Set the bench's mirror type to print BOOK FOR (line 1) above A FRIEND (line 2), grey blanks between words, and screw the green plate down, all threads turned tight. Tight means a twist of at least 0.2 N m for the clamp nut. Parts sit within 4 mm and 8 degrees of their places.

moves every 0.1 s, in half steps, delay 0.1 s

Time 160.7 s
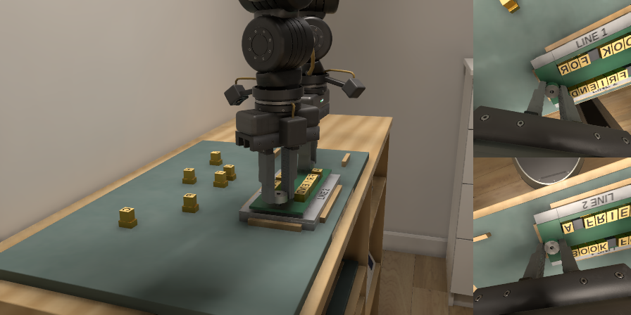C516 R530562455500600500457500410025e545449496 L514562414500600500587500550023e482462372

L500506500
L500506500
R500500500500508500500 L500504500500508500500
R500500500500546500500 L502502499500546500500
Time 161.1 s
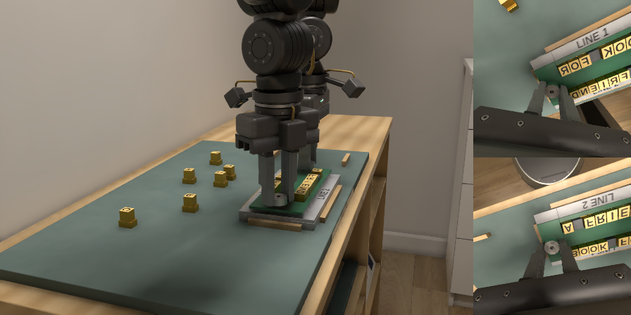C516 R530562455500600500456500410025e545449496 L514563414500600500587500549023e482463372

R500500500500588500500 L502500499500588500500e504492505
R500500500500606500500 L502502499500606500500
R500500500500610500500e500512510 L502502499500610500500
R500500500500610500500 L502502499500610500500
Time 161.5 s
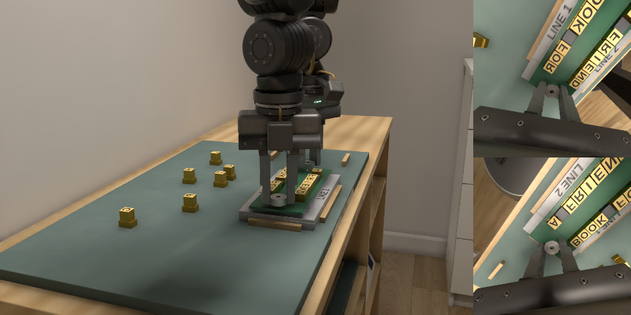C516 R530563455500600500411500455025e545451498 L514563414500600500599500487023e483462373

R500500500501612502500 L502502499498612501500e502490506
R500500500500612500500 L500502497498612501500
R500500500500610500500 L500502497500610500500e505490506
R500500500500612500500 L500502497500612500500
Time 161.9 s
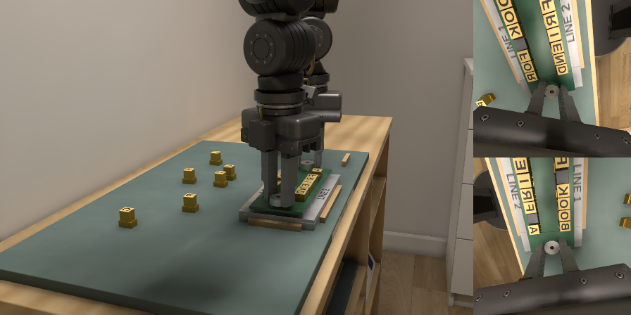C516 R530563455500600500407500536025e545454501 L514563414500600500556500417023e483460373

R499500498500612500500e500512507 L500502497500612500500
R499500498500610500500 L500502497500610500500
R500500500500610500500 L499502498500610500500
R500500500500610500500e499512506 L499502498500610500500e504492502
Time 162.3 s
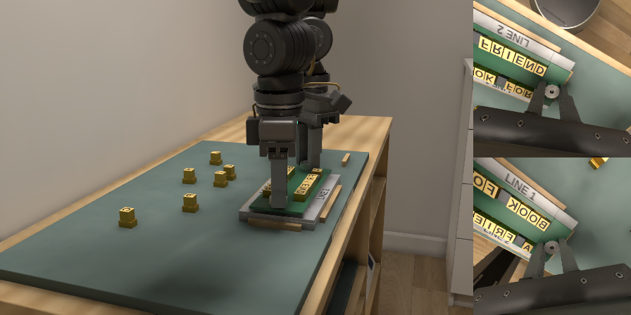C516 R530563455500600500465500594025e545457503 L514563414500600500476500403023e483459374

R498500501500610500500 L499502498501610502500
R498500501500612500500 L499502498501612502500
R498500501502610499500 L499502498500610500500
R498500501502610499500e500512503 L499502498500612500500e504490505
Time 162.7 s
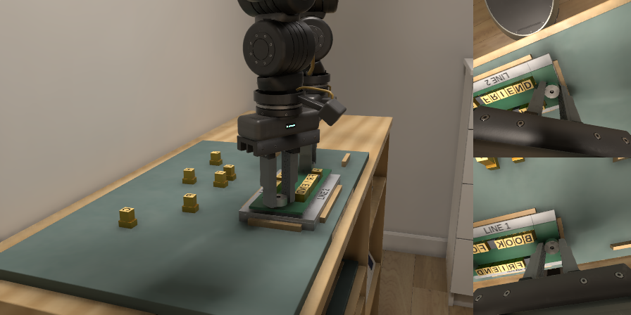C516 R530563455500600500546500589025e546461505 L514563414500600501412500453023e484457374

R498500501501612502500 L499502498500612500500
R498500501501612502500 L500502500498610501500
R498500501500610500500e501512504 L500502500498610501500
R500500500500610500500 L500502500500612500500
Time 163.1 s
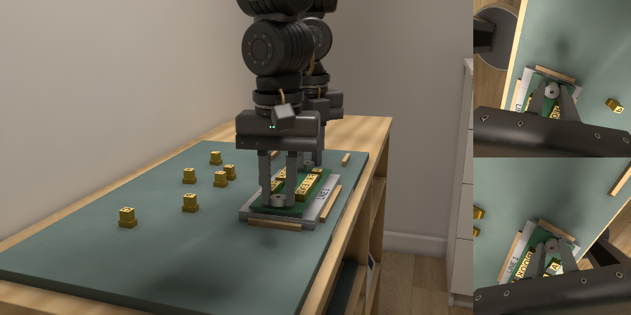C516 R530563455500600500599500515025e546465506 L514563414500600500410500544023e485455375

R500502500500610500500 L500502500500612500500e504492505
R500502500500612500500 L500502500500610500500
R500502500500612500500e500512503 L500502500500610500500
R500502500500610500500 L501502502500612500500
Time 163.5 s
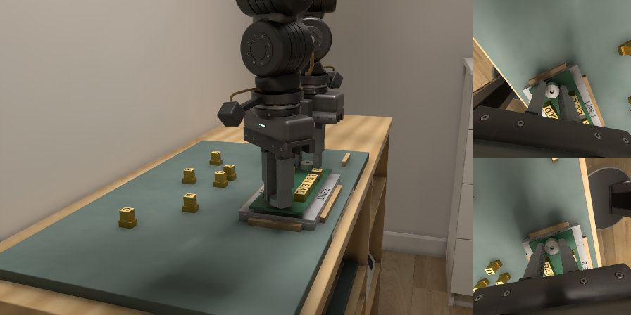C516 R530563455500600500577500436025e546468507 L514563414501600500472500596023e485454376

R500502500500606500500 L501502502500608500500e506492511
R500502500500588500500 L501502502500588500500
R500502500500562500500 L500502500500562500500
R500500500500534500500 L500502500500534500500
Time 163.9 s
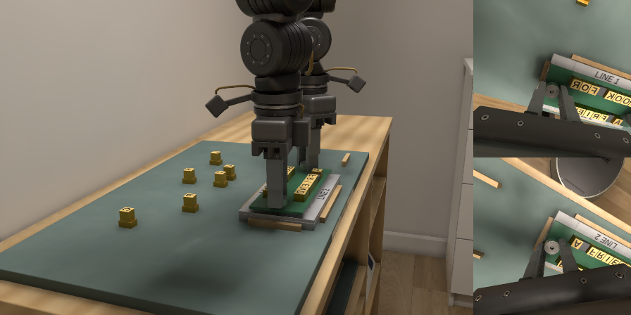C516 R530563455500600500522500402025e546470508 L514563414501600500537500593023e486452377

hold
hold
R500500500500500500510 L500502500500500500510
R500500500500500500505 L500502500500500500507
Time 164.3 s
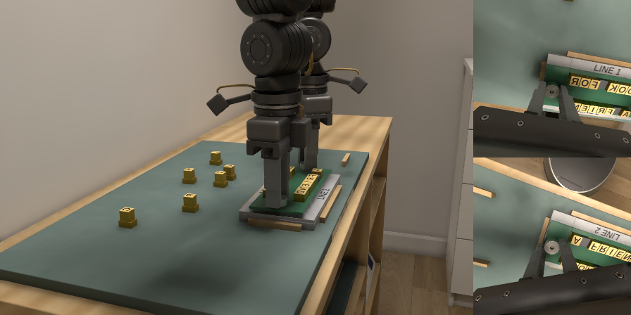C516 R530563455500600500517500401025e546470508 L514563414501600500542500591023e486452377

hold
L500500500
hold
hold
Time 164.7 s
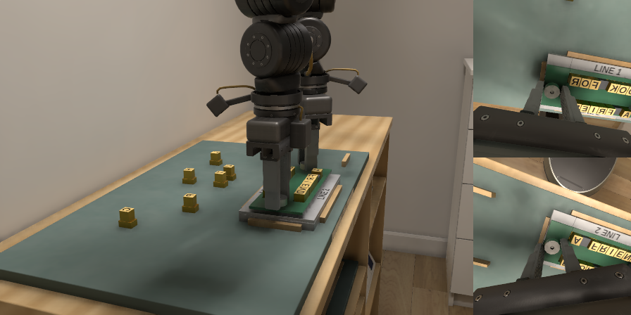C516 R530563455500600500517500401030e546470508 L514563414501600500542500591030e486453377

R502500499500492500500 L500498500500490500500
R500500500500454500500 L502498499501450502500
R500500500500414500500e499486496 L502496499501408502500e500500497
R500500500500398500500 L503496500500390500500
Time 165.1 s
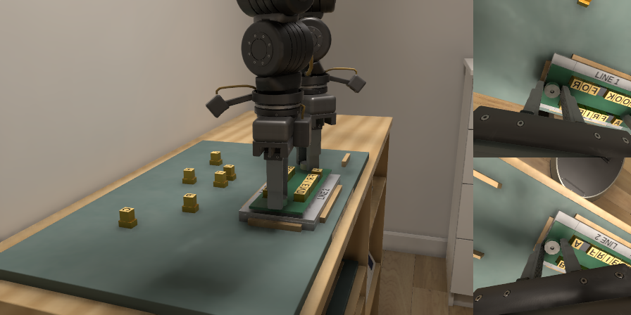C516 R530563455500600500540500408030e546470508 L514563414500600500518500598030e486453377

R500498500500392500500 L503498500500384500500
R500498500500392500500e498484494 L500500500500384500500e498506497
R501500502500392500500 L499500498500384500500
R500500500500392500500 L500500500500384500500
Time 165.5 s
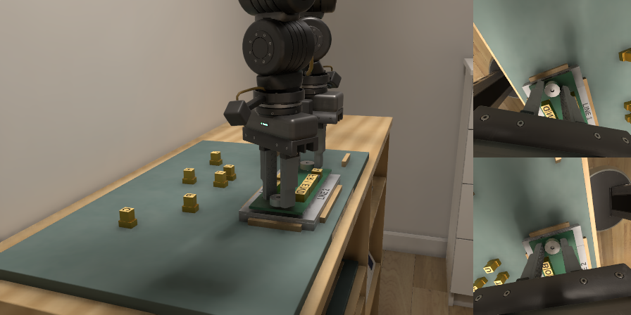C516 R530563455500600500597500476030e546466507 L514563414500600500428500569030e485454376

R500500500500394500500e498484491 L500500500500384500500e498508497
R500500500500392500500 L500500500500382500500
R502500499500392500500 L502500499500384500500
R502500499500392500500 L502500499500384500500e498504497
